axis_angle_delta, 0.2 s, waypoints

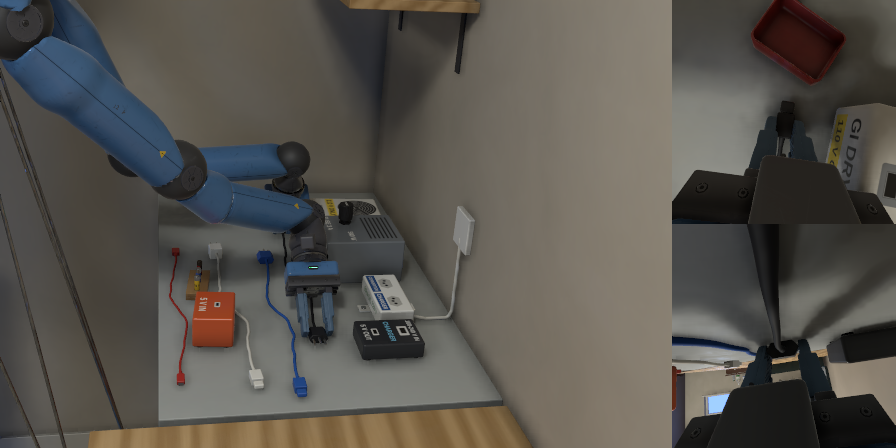R 539 -121 18, 0 -79 -61, 100 0 0, 33. L 536 334 17, 0 47 -88, 100 0 0, 19. Base. Camera 274 -1398 782, 20 90 -39, 98 -19 7

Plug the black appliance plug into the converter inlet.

right position: 0.1 0.0 -0.3; rotation: 0.95 0.23 0.19 0.3; gripper: 0.0
left position: 0.1 0.0 -0.3; rotation: -0.89 -0.08 -0.45 0.3; gripper: 0.0
base: 0.0 0.0 0.0
